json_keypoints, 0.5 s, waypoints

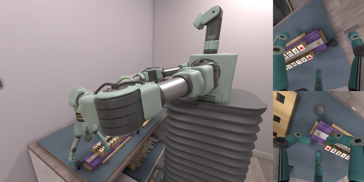R 427 179 98, 0 0 -100, 7 100 0, 40, tips 0 -28 134, 24 14 134, -24 14 134. L 445 454 98, 0 0 -100, 7 100 0, 142, tips 0 82 147, 70 -41 147, -71 -41 147. Base. Camera 42 754 492, 46 -84 -28, -88 -47 -2
{"right": {"points": [426.5, 179.6, 218.2, 424.8, 149.1, 98.3, 428.8, 209.0, 98.1], "thumb": [0.0, -28.3, 133.8], "index": [24.0, 14.1, 133.6], "middle": [-24.2, 13.8, 133.9]}, "left": {"points": [445.7, 453.5, 218.0, 451.1, 534.8, 98.3, 439.6, 373.1, 97.8], "thumb": [0.0, 82.1, 146.6], "index": [70.5, -40.5, 147.1], "middle": [-70.7, -40.7, 147.0]}, "base": [0.0, 0.0, 0.000]}

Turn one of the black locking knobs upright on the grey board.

{"right": {"points": [426.5, 179.6, 218.2, 421.4, 98.2, 98.6, 432.3, 259.9, 97.8], "thumb": [0.0, -81.8, 146.7], "index": [71.4, 40.9, 146.6], "middle": [-71.0, 40.6, 146.8]}, "left": {"points": [445.8, 453.6, 218.0, 451.2, 534.8, 98.2, 439.7, 373.1, 97.8], "thumb": [0.0, 82.0, 146.7], "index": [70.9, -40.6, 147.0], "middle": [-71.1, -40.8, 146.9]}}
